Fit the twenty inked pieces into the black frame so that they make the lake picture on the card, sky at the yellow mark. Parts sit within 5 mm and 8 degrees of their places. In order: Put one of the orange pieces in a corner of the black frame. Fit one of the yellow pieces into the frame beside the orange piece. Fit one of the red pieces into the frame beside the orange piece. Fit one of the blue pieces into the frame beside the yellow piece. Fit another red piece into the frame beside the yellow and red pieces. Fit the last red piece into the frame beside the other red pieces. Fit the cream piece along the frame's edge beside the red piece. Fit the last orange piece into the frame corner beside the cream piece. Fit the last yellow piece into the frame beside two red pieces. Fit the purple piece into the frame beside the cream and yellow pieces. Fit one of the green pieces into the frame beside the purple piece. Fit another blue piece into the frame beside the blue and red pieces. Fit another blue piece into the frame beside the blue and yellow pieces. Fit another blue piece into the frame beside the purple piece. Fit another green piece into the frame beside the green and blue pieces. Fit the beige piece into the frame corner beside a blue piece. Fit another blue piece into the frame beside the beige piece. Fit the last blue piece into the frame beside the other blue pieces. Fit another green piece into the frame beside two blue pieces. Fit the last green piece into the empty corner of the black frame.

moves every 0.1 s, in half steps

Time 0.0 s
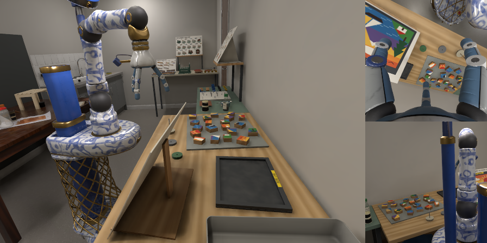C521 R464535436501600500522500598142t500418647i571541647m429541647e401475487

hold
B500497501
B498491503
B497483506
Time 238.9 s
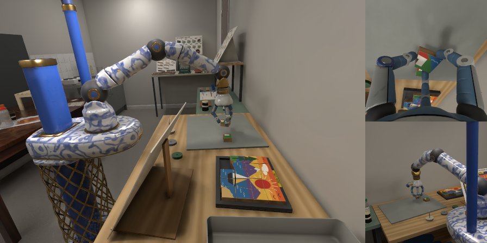C521 R552590485507600497590492457048t500470645i530514646m470514646e472499486

R476494384499546502500
R478496383499546502500
R478496383499546502500
R478498383501546502500
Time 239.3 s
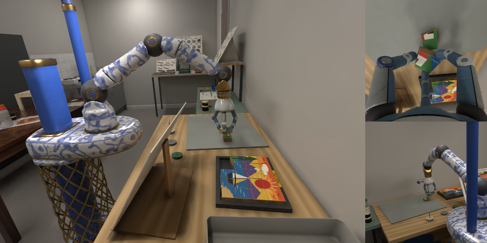C521 R547590459504600495569494428048t500470645i530514646m470514646e471494476

R476500384500546500500
R476502384498546501500
R476502384499546502500
R479504387501546502500
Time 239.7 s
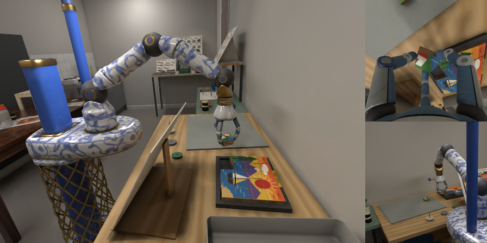C521 R541590432502600495539494408048t500470645i530514646m470514646e472494466

R480508391500546500500
R483510405498546501500
R485512419498544501500
R488514437500538500500
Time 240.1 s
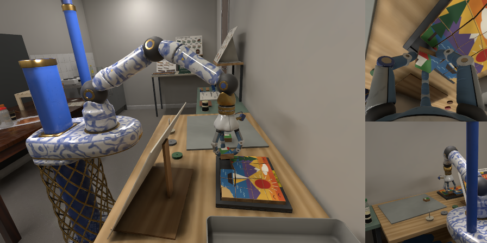C521 R538593412499600495506495400048t500470645i530514646m470514646e475499456

R490514453500530500500
R494512473500518500500
R496510487498508501500
hold
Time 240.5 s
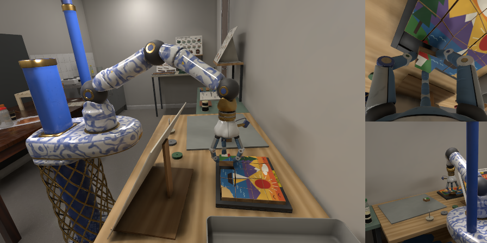C521 R536595407498600495493494400048t500470645i530514646m470514646e476502453

hold
R500500500
hold
R500500500502500499500
R501504502501502498500
R503510503
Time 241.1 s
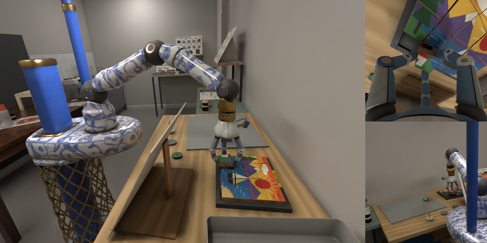C521 R537596407499600495493495400048t500470645i530514646m470514646e476502452

R503516503
R502518499
R503512495
R504508493499500496500
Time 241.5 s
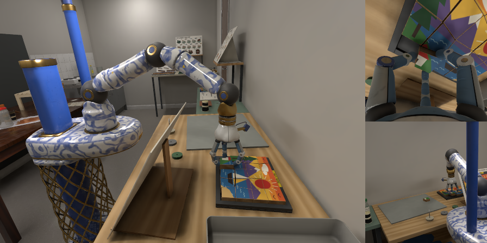C521 R537599407499600495493495400048t500470645i530514646m470514646e477504452

R499510496494500485500
R494512502486500473500e483456534
R492510507486500473500
R491508505491500482500
